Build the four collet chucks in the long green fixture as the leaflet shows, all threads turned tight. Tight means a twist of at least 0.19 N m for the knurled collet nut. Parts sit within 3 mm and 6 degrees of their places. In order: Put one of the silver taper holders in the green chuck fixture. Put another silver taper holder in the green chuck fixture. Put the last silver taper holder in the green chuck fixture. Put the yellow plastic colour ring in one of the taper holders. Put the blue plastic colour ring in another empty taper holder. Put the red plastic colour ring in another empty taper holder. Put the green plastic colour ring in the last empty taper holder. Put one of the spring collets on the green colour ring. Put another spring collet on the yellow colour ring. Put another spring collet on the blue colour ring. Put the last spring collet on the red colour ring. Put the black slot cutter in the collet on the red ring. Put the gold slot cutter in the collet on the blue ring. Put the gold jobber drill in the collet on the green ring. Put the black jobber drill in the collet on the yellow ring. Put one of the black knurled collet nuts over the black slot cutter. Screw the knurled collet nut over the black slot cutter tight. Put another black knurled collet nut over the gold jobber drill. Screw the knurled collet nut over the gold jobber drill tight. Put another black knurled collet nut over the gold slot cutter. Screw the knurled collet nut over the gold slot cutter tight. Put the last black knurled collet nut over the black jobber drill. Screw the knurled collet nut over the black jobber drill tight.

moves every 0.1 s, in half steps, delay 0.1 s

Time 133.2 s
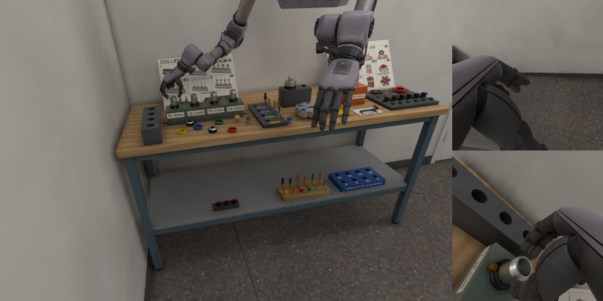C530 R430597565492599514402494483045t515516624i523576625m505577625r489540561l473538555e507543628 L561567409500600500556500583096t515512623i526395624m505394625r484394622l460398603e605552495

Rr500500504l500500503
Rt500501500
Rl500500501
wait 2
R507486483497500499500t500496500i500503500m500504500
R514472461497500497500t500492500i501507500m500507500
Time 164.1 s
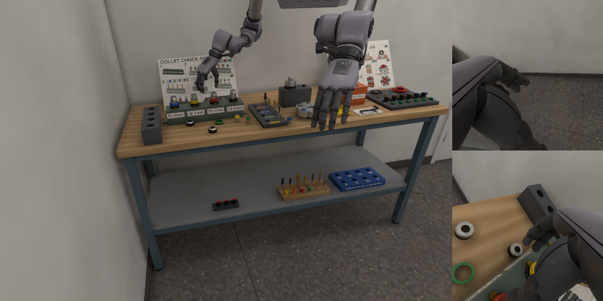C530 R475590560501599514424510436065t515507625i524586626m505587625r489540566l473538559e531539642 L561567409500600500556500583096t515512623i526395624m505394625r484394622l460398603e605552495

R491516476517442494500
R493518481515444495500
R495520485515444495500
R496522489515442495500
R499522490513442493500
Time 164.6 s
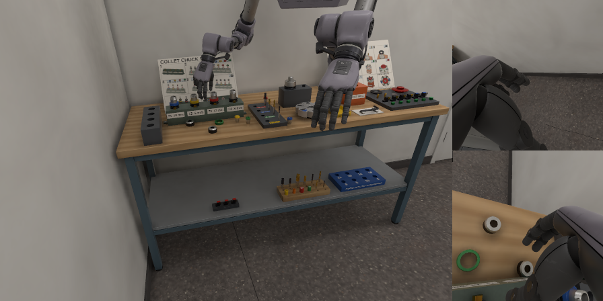C530 R473594555494596529468525409065t515507625i524586626m505587625r489540566l473538559e520543635 L561567409500600500556500583096t515512623i526395624m505394625r484394622l460398603e605552495

R500522494512442492500
R502524495512442492500
R505526496509442490500
R508526497506442487500
R509526501503442486500
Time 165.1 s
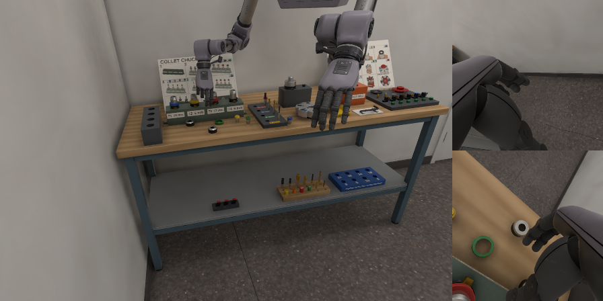C530 R473601553484593533523536410065t515507625i524587626m505587625r489540566l473538559e514546627 L561567409500600500556500583096t515512623i526395624m505394625r484394622l460398603e605552495

R511526502501442485500
R517528500500442483500
R520530501498444482500
R522530503493446481500
R525530506490444478500
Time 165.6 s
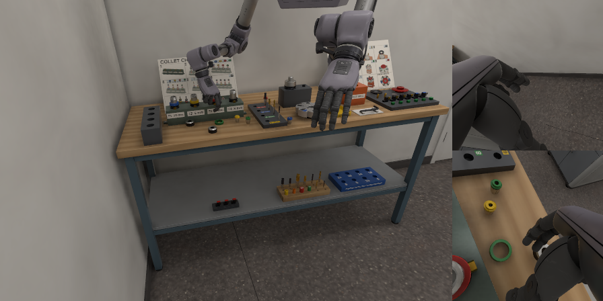C530 R477609553482595523571529436065t515507625i524587626m505587625r489540566l473538559e511549620 L561567409500600500556500583096t515512623i526395624m505394625r484394622l460398603e605552495

R529530504489448476500
R531532504487448475500
R530534506485448476500
R513534508485458482500
R500532506490470491500
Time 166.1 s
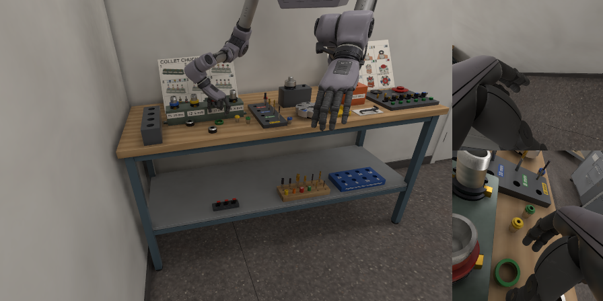C530 R485618554496600505598505479065t515507625i524586626m505587626r489540566l473538559e512552613 L561567409500600500556500583096t515512623i526395624m505394625r484394622l460398603e605552495

R495520504494484496500
hold
hold
hold
R498514501501498502500t500501500i500499500m500498500
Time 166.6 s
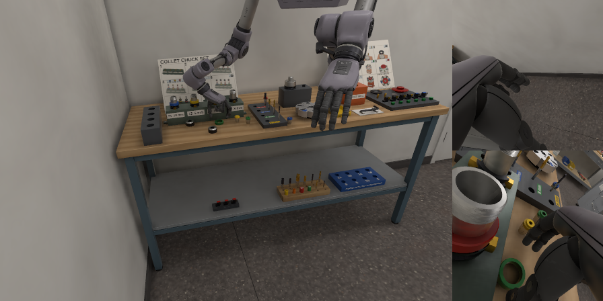C530 R485622555501600500600499493065t515507625i524586626m505587626r489540566l473538559e512553609 L561567409500600500556500583096t515512623i526395624m505394625r484394622l460398603e605552495

R495526504t500504500i500496500m500495500
R497526503503500501500
R499520503t500504500i500496500m500495500
R500518500500500500500t500504500i500495500m500495500
R500516500t500504500m500495500
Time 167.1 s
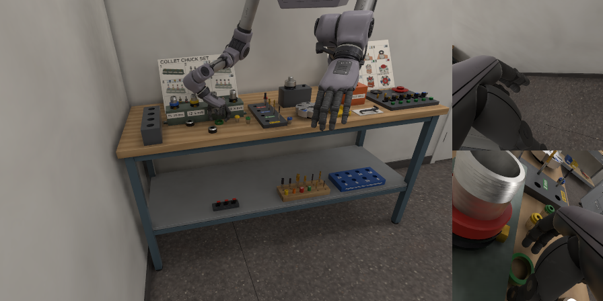C530 R484628555500600501600500494056t515511625i524582626m505581626r489540566l473538559e513555606 L561567409500600500556500583096t515512623i526395624m505394625r484394622l460398603e605552495

Rt500504500i500495500m500495500
R500502500t500504500i500495500m500494500
Rt500504500i499494500m500495500
Rt500504500i499494500m500494500
Rt500501500i499494500m500497500
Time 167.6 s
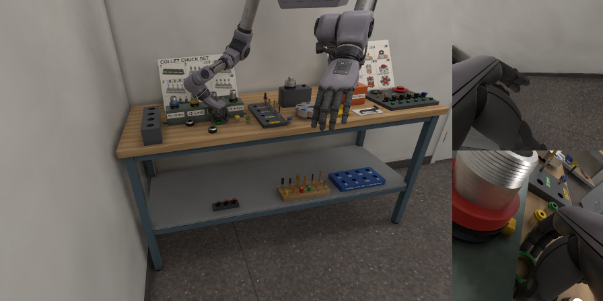C530 R484630555500600500600500494043t515516625i523575626m505574626r489540566l473538559e513555605 L561567409500600500556500583096t515512623i526395624m505394625r484394622l460398603e605552495

Rt500499500i499494500m500500499
Rt500506499i500498499m500498499
Rt501512498i500497498m500495498r500500498l500500498
Rt501513498i500497499r500500497
Rt501509499m500496499r500500497l500500497
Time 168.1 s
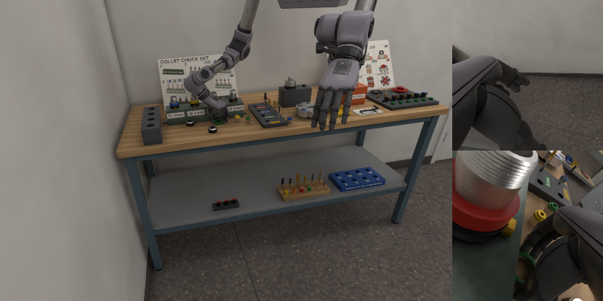C530 R484630555500600500600500494040t515517624i523571625m505572625r489540565l473538558e513555605 L561567409500600500556500583096t515512623i526395624m505394625r484394622l460398603e605552495

R500496500t501509499m500495499r500500497
R500470500500506500500i500495499r500500497l500500498
R497440499500510500500t500510499r500500497l500500498
R494414500500516500500t500511499m500494499r500501497l500500498
R489398498500522500500t501512498i500494499m500494498r500501497l500501498
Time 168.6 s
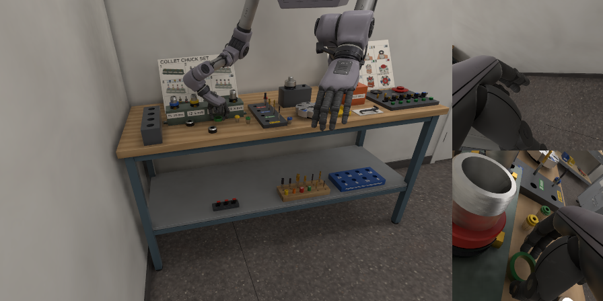C530 R484623555499600501599501490039t515517624i523571625m505572625r489540560l473538555e512553610 L561567409500600500556500583096t515512623i526395624m505394625r484394622l460398603e605552495

R480388497499524498500t501514498m500493498l500501498
R470384494499526498500r500501498l500501498
R449398488499526498500l500501498
R429414481499526498500
R408446474499526498500r500501499l500501499
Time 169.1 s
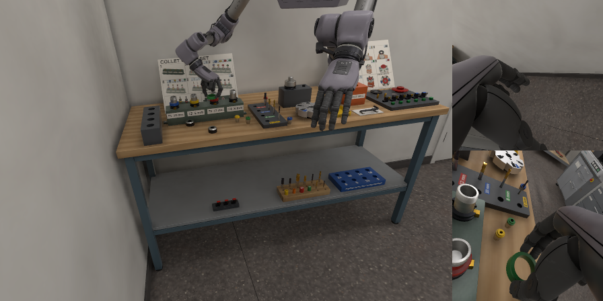C530 R475591553499600501594502466039t515517624i523571625m505571625r488542556l472539552e485529628 L561567409500600500556500583096t515512623i526395624m505394625r484394622l460398603e605552495

R394476472499526498500
R406498474497522499500
R422508479498518501500
R444516486500514500500
R462520490501510502500
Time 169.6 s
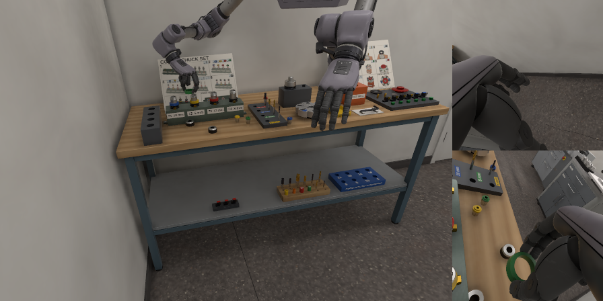C530 R452587547500600500586500448039t515517624i523571625m505571625r488543556l472540551e479529619 L561567409500600500556500583096t515512623i526395624m505394625r484394622l460398603e605552495

R481514494
hold
R498500501500500500500
hold
R500500500
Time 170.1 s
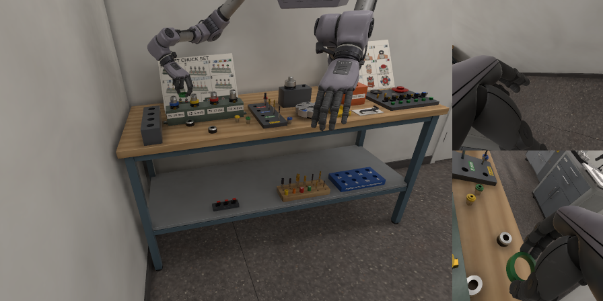C530 R447590546500600500583500444039t515517624i523571625m505571625r488543556l472540551e479531614 L561567409500600500556500583096t515512623i526395624m505394625r484394622l460398603e605552495

hold
B501503494
B503510484
B505518473
B506525462
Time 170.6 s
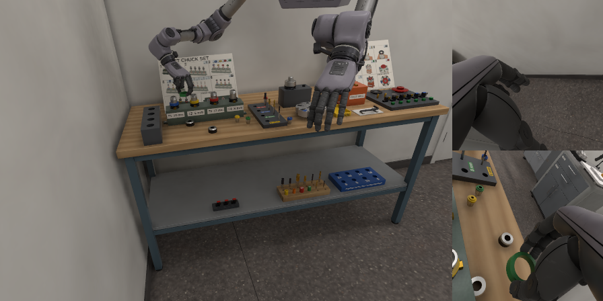C530 R448589548500600500581500442039t515517624i523571625m505571625r488543556l472540551e481531615 L558567408500600500559500581096t515512623i526395624m505394625r484394622l460398603e604552493

B508530453
B510536444
B512540437
B513543431
B514547425
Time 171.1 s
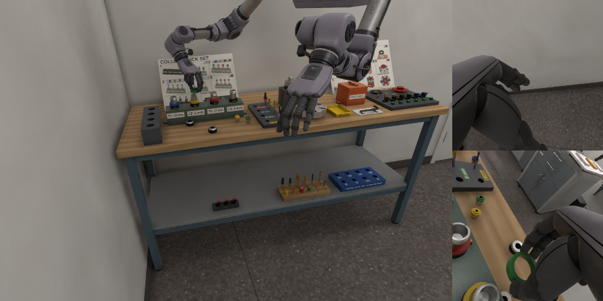C530 R461589562500600500567500426039t515517624i523571625m505571625r488543556l472540551e504531620 L538567401500600500574500567096t515512623i526395624m505394625r484394622l460398603e602552477

B514548425
B515549423
B515549422
B514547425
B513543432
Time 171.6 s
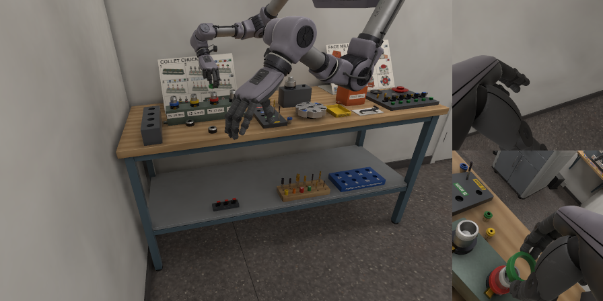C530 R482590575500600500543500410039t515517624i523571625m505571625r488543556l472540551e541531619 L510567399500600500591500542096t515512623i526395624m505394625r484394622l460398603e592552453

R499500503502500499500 B512541435
B510536443
B509531451
B507524462
B504517473
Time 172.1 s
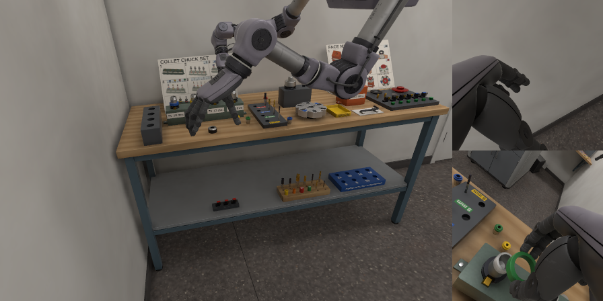C530 R500590582500600500522500403039t515517624i523571625m505571625r488543556l472540551e568531611 L488567404500600500598500521096t515512623i526395624m505394625r484394622l460398603e580552438

B502511483
hold
hold
hold
hold
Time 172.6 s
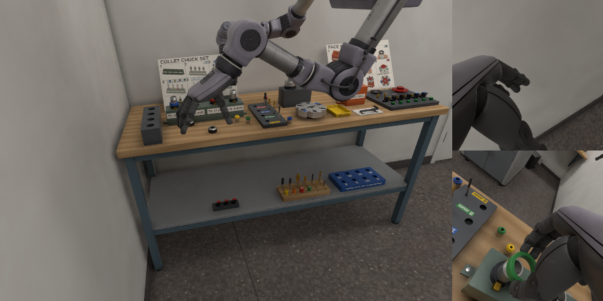C530 R503590583500600501518501402039t515517624i523571625m505571625r488543556l472540551e575532608 L484567406500600500598500517096t515512623i526395624m505394625r484394622l460398603e577552434

hold
hold
R499500498
R502506489
R503514478500498500500
R504522482
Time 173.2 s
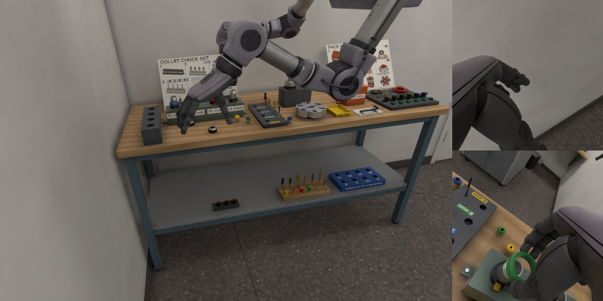C530 R503590582500600501518500402039t515517624i523571625m505571625r488543556l472540551e575532607 L485567406500600500598500517096t515512623i526395624m505394625r484394622l460398603e577552434

R501526491
R500516500
hold
hold
R500500500
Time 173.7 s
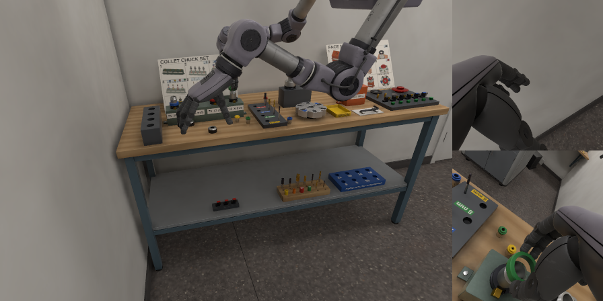C530 R504595579501600501519500402039t515517624i523571625m505571625r488543556l472540551e575536603 L485567405500600500598500517096t515512623i526395624m505394625r484394622l460398603e577552434

R500502500499500503500
R501504502499500504500
R501504504499500504500
R501506502499500504500
R501508502499500503500
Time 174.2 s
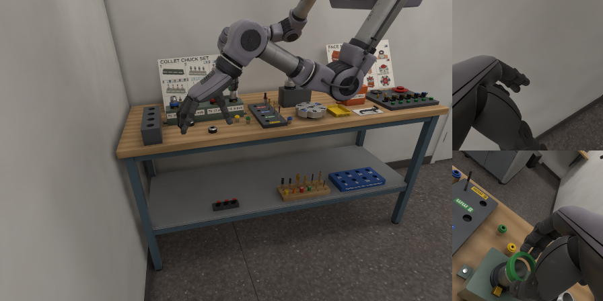C530 R504595580498600500519500402039t515517624i523571625m505571625r488543556l472540551e576536604 L485567405500600500598500517096t515512623i526395624m505394625r484394622l460398603e577552434

R500510500
R500510500
R500510500t502513498m500492497
R500510500
R500510500
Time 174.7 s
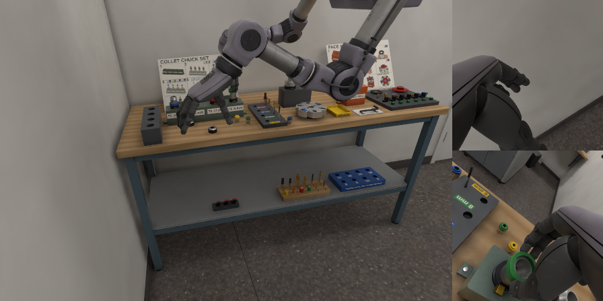C530 R504598580497600499519500402039t515517624i523571625m505571625r488543556l472540551e576537603 L485567405500600500598500517096t515512623i526395624m505394625r484394622l460398603e577552434

R500510500
R500510500
R500510500
R500510500
R500510500
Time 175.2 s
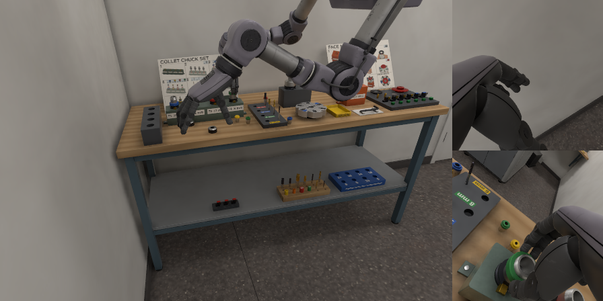C530 R504601580497600500519500402039t516517624i523571625m505571625r488543556l472540551e576538601 L485567405500600500598500517096t515512623i526395624m505394625r484394622l460398603e577552434

R500510500
R500512500
R500512500
R498510501
R498508501t500514498m500493498
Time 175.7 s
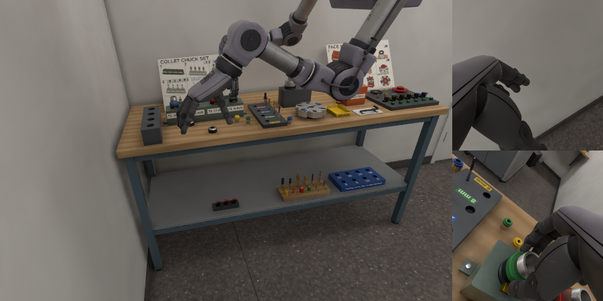C530 R504604580497600500519500402039t516517624i523571625m505571625r488543556l472540551e575540599 L485567405500600500598500517096t515512623i526395624m505394625r484394622l460398603e577552434

R501510502
R501510502
R500506500
hold
hold
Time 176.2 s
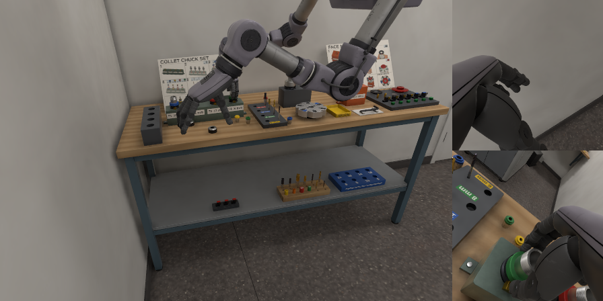C530 R504606580497600500519500402039t515517625i523571625m505571625r488543556l472540551e575541598 L485567405500600500598500517096t515512623i526395624m505394625r484394622l460398603e577552434

Rt500510498i500496499m500494498
Rt500503500i500499500m500498500
Rt500499500i500501500m500501500
R500496500
R500484500i500501500m500501500
R500468500t500499500i500501500m500501500
R501454502t500497500i500503500m500503500
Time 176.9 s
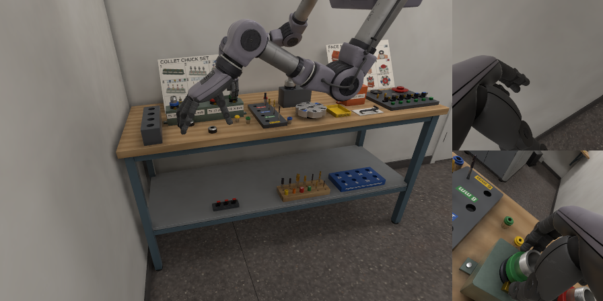C530 R504604580497600500519500402042t515516625i523573626m505573625r488543556l472540551e575540599 L485567405500600500598500517096t515512623i526395624m505394625r484394622l460398603e577552434

R500448500t500494500i501508500m500508500r500499503l500499502
R500468500t500492500i501511500m500510500r500499505l500498505
R500490500i501510500m500509500r500499505l501498506
Rt500497500r500499506l500499505
Rr500499505l500500503
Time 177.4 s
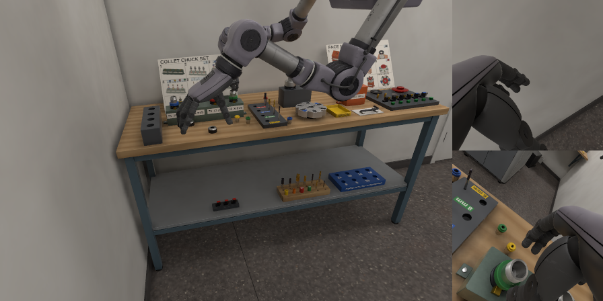C530 R504595580497600500519500402062t515507625i524585626m505584625r488541561l473538556e576535605 L485567405500600500598500517096t515512623i526395624m505394625r484394622l460398603e577552434

R501498497t500503500i500498500m500498500r500499504l500500502
R511486483t500505500i500496500m500495500
R521474465i500496500m500495500
R536478440499500498500t500504500i500496500m500495500r500500501
R548492419t500504500i500495500
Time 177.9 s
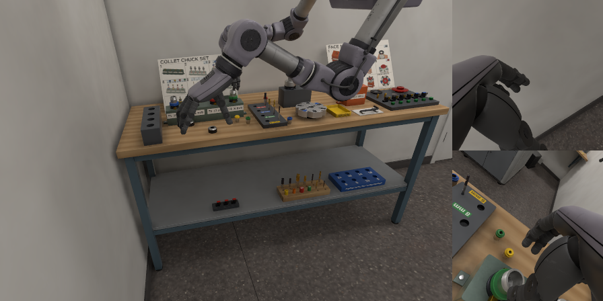C530 R506592576497600500519500402056t515511625i524582626m505581625r489540565l473538559e579534606 L485567406500600500598500517096t515512623i526395624m505394625r484394622l460398603e577552434

R552518409499498498500t500504500
R553542411t500504500m500498500r500500499
R541568430499500498500t500500499m500499500r500499500
R526584459t500501500r500499500
R512580479501500497500m500501500r500500501
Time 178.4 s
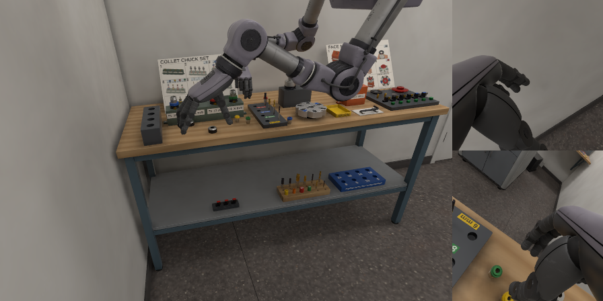C530 R519600554498600500520500402046t515516624i523578626m505577625r489540566l473538559e590547592 L485567405500600500598500517096t515512623i526395624m505394625r484394622l460398603e577552434

R505562490501500497500
R501546496
R502536499t500499500
R500522500
Rr500500499
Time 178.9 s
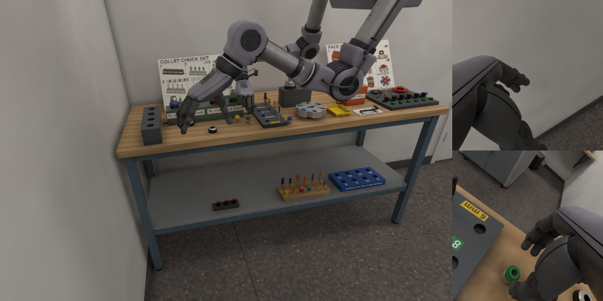C530 R521616551500600500520500402047t515516625i523578626m505578625r489540567l473538559e591554579 L485567405500600500598500517096t515512623i526395624m505394625r484394622l460398603e577552434

hold
hold
R501512502t500502500i500498500m500498500
R498526501t500505500i499495500m500495500
R498526501t500505500i499495500m500495500
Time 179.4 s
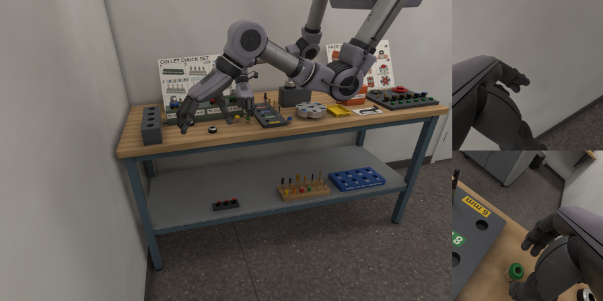C530 R521619551500600500520500402045t515516625i523577626m505577625r489540566l473538559e591554578 L485567406500600500598500517096t515512623i526395624m505394625r484394622l460398603e577552434

R500520500t500505500i499494500m500495500
R500518500t500504500i499494500m500495500
R500516500t500504500i499494500m500495500
Rt500504500i499494500m500495500
R500502500t500505500i499494500m500495500
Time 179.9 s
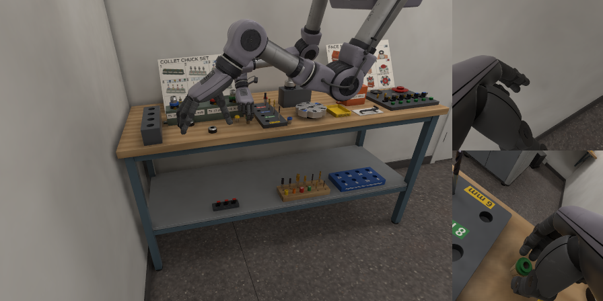C530 R521625551500600500520500402030t515523625i522567626m505569625r489540566l473538559e590555576 L485567405500600500598500517096t515512623i526395624m505394625r484394622l460398603e577552434

Rt500505500i499494500m500495500
Rt500505500i499493500m500495500
Rt500505500i500497500m500495500
Rt500500499i500499499m500497500
Rt500507498i500495498m500498499
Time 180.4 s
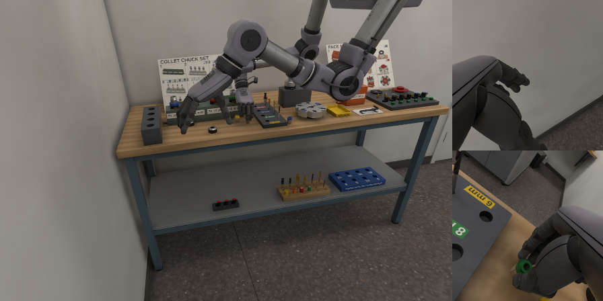C530 R521625551500600500520500402020t515527625i522561626m505562626r489540566l473538559e589555575 L485567405500600500598500517096t515512623i526395624m505394625r484394622l460398603e577552434

Rt501512497i499492498m500496498r500500497l500500498
Ri499493498m500497498
Rr500500497l500500497
Rm500496498r500500497
Rl500500498
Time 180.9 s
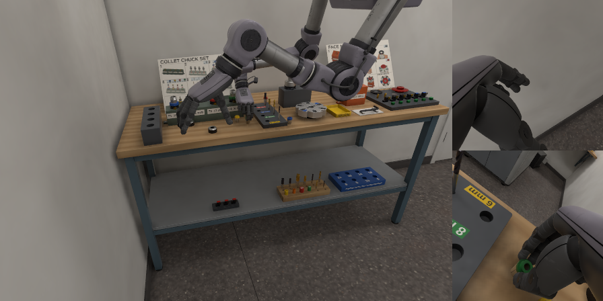C530 R521625551500600500520500402018t515528625i522560626m505562625r489540562l473538556e590555575 L485567405500600500598500517096t515512623i526395624m505394625r484394622l460398603e577552434

R500494500r500500497l500500498
R498468501r500501497l500500498
R499438503t501512497l500501498
R496408508i499493498r500501498l500501498
R492388513t502513497i499492498m500495498r500501498l500501498
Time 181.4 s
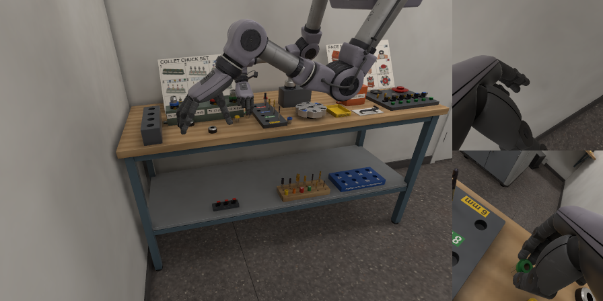C530 R520612551500600500520500402018t515528625i522560626m505562625r488541558l473539553e591553582 L485567405500600500598500517096t515512623i526395624m505394625r484394622l460398603e577552434

R482382528t502514496m500494498
R473386544r500501499l500501499
R461418569i499492497r500501499l500501499
R449450588l500501499
R445478590
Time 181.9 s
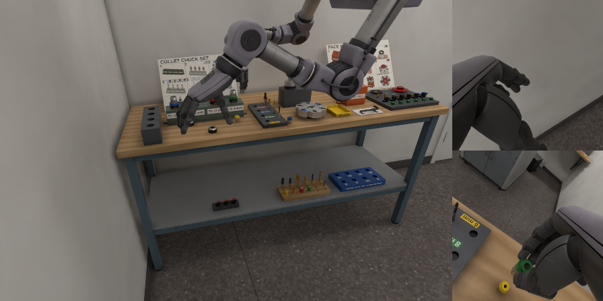C530 R513588563500600501520501402018t515529624i522560626m505562625r488543556l472540551e585539603 L485567405500600500598500517096t515512623i526395624m505394625r484394622l460398603e577552434

R455500576
R468514554
R478520540
R488514519
hold
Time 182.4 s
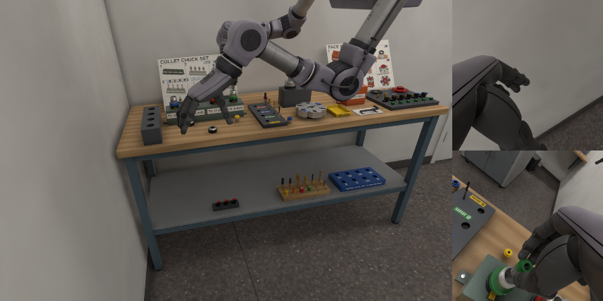C530 R504589580500600499520499402018t515529624i522560626m505562625r488543556l472540551e575532607 L485567405500600500598500517096t515512623i526395624m505394625r484394622l460398603e577552434

R500500500
hold
hold
R502502499502500499500
R502504499503500501500
R502504499503500503500
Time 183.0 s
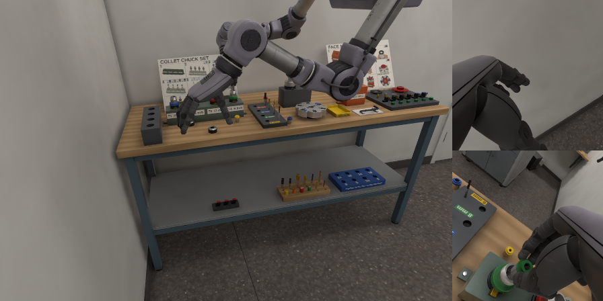C530 R504590580500600501520501402018t515529624i522560626m505562625r488543556l472540551e575533607 L485567405500600500598500517096t515512623i526395624m505394625r484394622l460398603e577552434

R503504501
R503506501503500501500
R502508499
R501510497
R500510500
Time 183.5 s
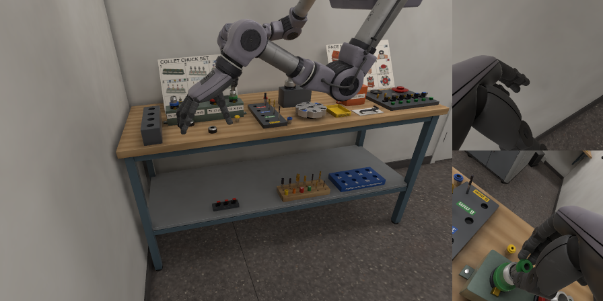C530 R504592580498600503520503402018t515529624i522560626m505562625r488543556l472540551e576534606 L485567405500600500598500517096t515512623i526395624m505394625r484394622l460398603e577552434

R498510501
R498510501
R500508500
R500510500
R500510500
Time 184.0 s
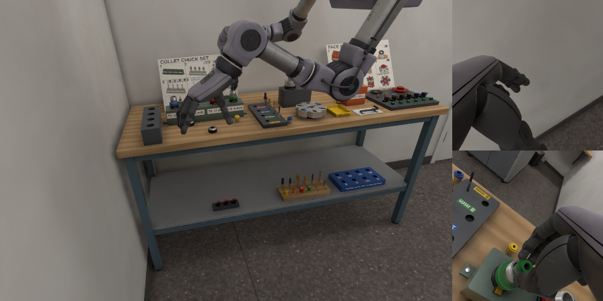C530 R504595580498600503520503402018t515529624i522560626m505562625r488543556l472540551e576536604 L485567405500600500598500517096t515512623i526395624m505394625r484394622l460398603e577552434

R500508500
R500504500
R500502500
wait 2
Rt502510497i500494498m500495498
Rt501503499i500498499m500498499
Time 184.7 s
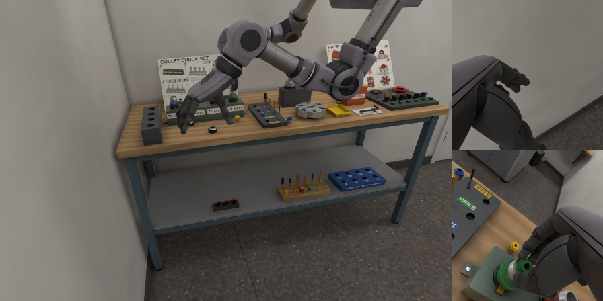C530 R504596580498600503520503402018t515529624i522560626m505562625r488543556l472540551e576537603 L485567405500600500598500517096t515512623i526395624m505394625r484394622l460398603e577552434

Rt500499500i500501500m500501500
R500498500
R500486500i500501500m500501500
R500474500t500499500i500501500m500501500
R501482502t500497500i500504500m500503500r500500501l500500501
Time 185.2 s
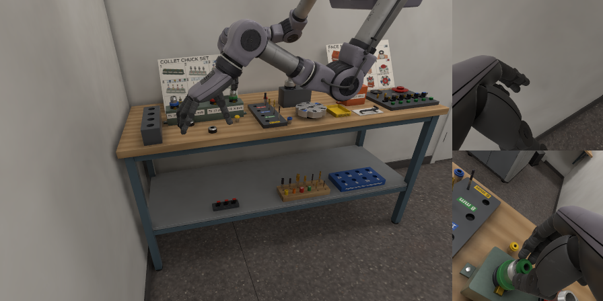C530 R504594580498600503520503402021t515527624i522562626m505563625r488543556l472540551e576535605 L485567405500600500598500517096t515512623i526395624m505394625r484394622l460398603e577552434

Rt500494500i501509500m500507500r500499505l500499504
R500500500t500492500i501511500m500509500r500497506l501497505
Rt500492500i501510500m500509500r500498507l501498506
Rt500496500r500499505
Rt500499500r500500504l500500503
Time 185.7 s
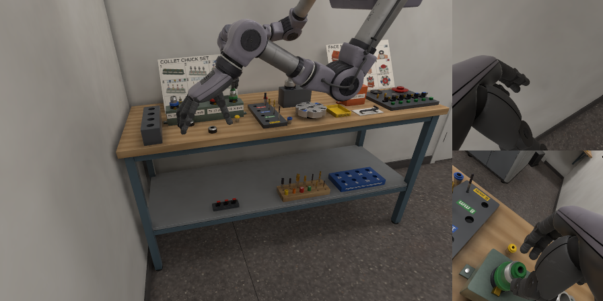C530 R504593580498600503520503402039t515519624i523573626m505573625r489540562l473537556e576534605 L485567405500600500598500517096t515512623i526395624m505394625r484394622l460398603e577552434

R501498497500502500500t500501500i500500499m500500499l500500502
R503484484500512500500t500498500i500502500m500502500
R504474464499522498500t500498500
R508480440497532499500i500502500
R512498419498540501500m500501500
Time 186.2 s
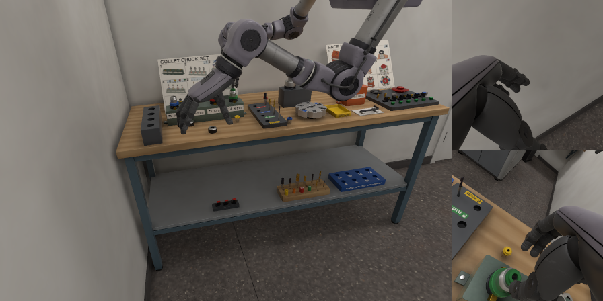C530 R505590576499600503511503401045t515516624i523577626m505577625r489540566l473537559e578533607 L485567406500600500598500517096t515512623i526395624m505394625r484394622l460398603e577552434

R515538418498548501500
R512572432496552501500
R507586455496550501500
R503584478498542501500
R501572491500534500500
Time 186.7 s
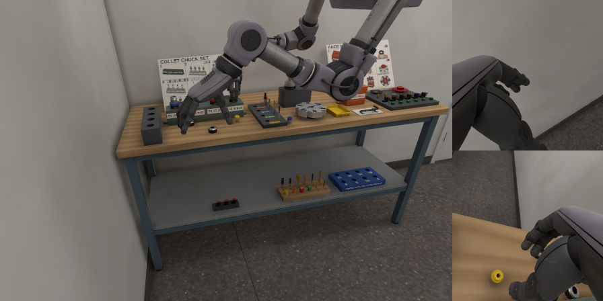C530 R507601558500600501467501406047t515516624i523577625m505578625r489540566l473537559e592546594 L485567405500600500598500517096t515512623i526395624m505394625r484394622l460398603e577552434

R501556497500526500500
R502546499500520500500
R502536499501516502500
R500520500501510502500
hold
